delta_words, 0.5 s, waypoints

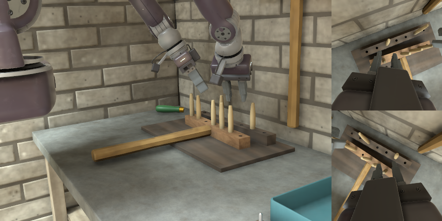R 181 204 979, 21 84 49, 92 0 -38, 30. L 103 203 1131, 53 85 -2, -5 0 -100, 30. Base. Camera 348, -1 23 97, 100 5 0

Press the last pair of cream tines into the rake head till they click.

R right 42 down 2 away 4 cw 1 open 1 L right 37 down 2 near 3 cw 2 B500499500
